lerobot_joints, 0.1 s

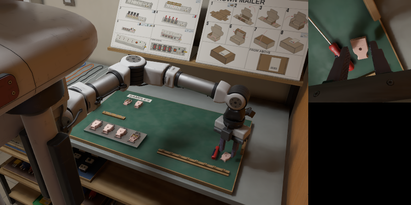R joints 2 91 95 89 89 84 107, 626 -411 848, 0 -1 -100, -31 -95 1, 35. Torso joints 623. Base. Camera -130 -481 1505, 76 37 -54, 43 -90 0
{"j1.pos": 2.4, "j2.pos": 90.7, "j3.pos": 95.4, "j4.pos": 88.8, "j5.pos": 89.0, "j6.pos": 84.3, "j7.pos": 106.9, "grip.pos": 32, "t1.pos": 623.2, "forward.pos": 0.0, "left.pos": 0.0, "turn_left.pos": 0.0}

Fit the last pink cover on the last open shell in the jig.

{"j1.pos": 2.7, "j2.pos": 89.9, "j3.pos": 96.2, "j4.pos": 88.4, "j5.pos": 89.8, "j6.pos": 83.5, "j7.pos": 107.0, "grip.pos": 32, "t1.pos": 623.3, "forward.pos": -0.2, "left.pos": 0.1, "turn_left.pos": 0.0}
